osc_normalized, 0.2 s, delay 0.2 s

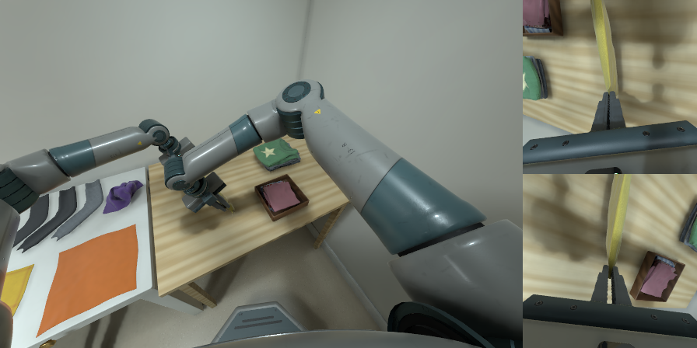R 515 91 91, 19 -30 -94, 50 -79 35, 8. L 699 206 103, 19 -29 -94, -50 80 -34, 2. Base. Camera 136 -6 663, 68 -8 -73, -11 -99 0

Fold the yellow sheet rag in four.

[-0.050, 0.076, -0.087, 0.000, 0.000, 0.000, 0.91, -0.045, 0.080, -0.089, 0.000, 0.000, 0.000, 0.96, 0.000, 0.000, 0.000]
